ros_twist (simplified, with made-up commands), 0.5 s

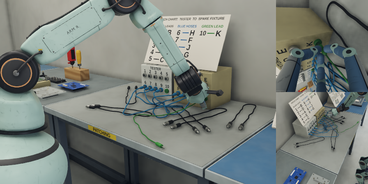R 643 -183 55, 80 30 -52, -60 31 -74, 8, tips 0 -10 146, 12 6 143, -13 4 143. Base. Camera -370 -846 415, 67 69 -26, 71 -70 -4

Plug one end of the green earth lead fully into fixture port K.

twist: {linear: {x: -0.011, y: 0.001, z: -0.004}, angular: {x: 0.00, y: 0.02, z: -0.06}}
gripper: {position: 0.018}
thumb: {thumb_x: 0.000, thumb_y: -0.011, thumb_z: 0.000}
index: {index_x: 0.001, index_y: 0.001, index_z: 0.005}
middle: {middle_x: 0.000, middle_y: 0.004, middle_z: 0.005}
cmd_vel: {linear: {x: 0.000, y: 0.000}, angular: {z: 0.000}}
